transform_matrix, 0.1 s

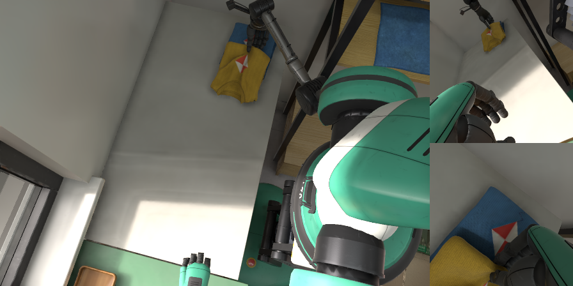R 304 -585 80, 4 48 -88, -7 -88 -48, 0, tips 16 38 126, 22 53 126, 3 50 127, -13 47 122, -28 49 110. L 276 219 149, 2 -14 -99, -10 98 -14, 28, tips 15 -25 124, 21 -68 125, 4 -69 125, -12 -69 122, -28 -71 109. Base. Camera 247 195 1199, 8 -32 -94, -97 -24 0
right matrix: 0.997 -0.066 0.044 0.304 -0.079 -0.875 0.477 -0.585 0.007 -0.479 -0.878 0.080; gripper: 0.000; thumb: 0.016 0.038 0.126; index: 0.022 0.053 0.126; middle: 0.003 0.050 0.127; ring: -0.013 0.047 0.122; little: -0.028 0.049 0.110
left matrix: -0.995 -0.099 0.018 0.276 -0.100 0.985 -0.140 0.219 -0.004 -0.142 -0.990 0.149; gripper: 0.028; thumb: 0.015 -0.025 0.124; index: 0.021 -0.068 0.125; middle: 0.004 -0.069 0.125; ring: -0.012 -0.069 0.122; little: -0.028 -0.071 0.109
base: 0.000 0.000 0.000

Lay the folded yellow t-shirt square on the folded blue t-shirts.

right matrix: 0.997 -0.067 0.042 0.304 -0.079 -0.888 0.453 -0.597 0.007 -0.455 -0.891 0.079; thumb: 0.018 0.065 0.114; index: 0.019 0.037 0.120; middle: 0.005 0.041 0.122
left matrix: -0.995 -0.099 0.017 0.276 -0.100 0.985 -0.140 0.219 -0.003 -0.142 -0.990 0.149; index: 0.021 -0.069 0.125
